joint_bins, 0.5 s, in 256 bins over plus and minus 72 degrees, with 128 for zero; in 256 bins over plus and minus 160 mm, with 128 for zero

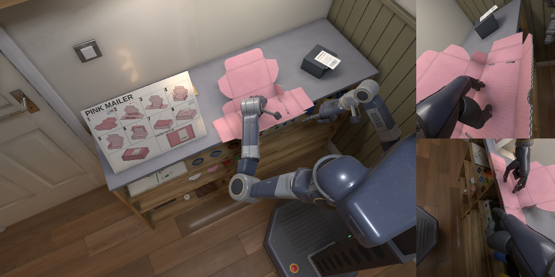R joints 26 9 -37 117 20 -103 -30, 365 -116 870, -14 -18 -97, 63 74 -22, 0, tips 28 83 88, 28 143 97, 6 40 64, -9 38 58, -21 38 54. L joints 42 47 -70 82 58 -64 -23, 544 117 856, 1 0 -100, -64 77 -1, 53, tips 17 -38 119, 21 -106 124, 0 -107 124, -9 -37 58, -21 -38 54. Torso joints 591. Base. Camera -21 584 1961, 44 -17 -88, -43 -90 -4

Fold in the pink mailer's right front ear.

131 133 130 125 132 121 121 0 128 128 128 128 128 128 128 128 128 128 128 128 128 128 128 128 128 128 128 128 128 128 134 128 128 128 128 128 128 128 128 128 128 128 128 128 128 128 128 128 128 128
